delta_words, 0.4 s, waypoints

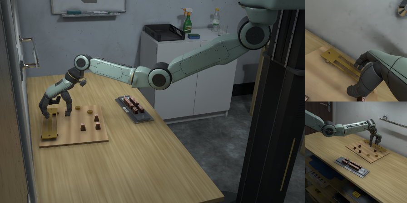R -397 716 1327, -2 100 -1, -97 -2 -26, 70, tips 19 11 149, 31 100 150, 8 100 149, -13 48 80. Base. Camera 774, 2 43 90, 100 -4 0

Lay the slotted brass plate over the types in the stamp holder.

R left 31 down 12 near 23 cw 1 close 1t500500500m500500500r500500500
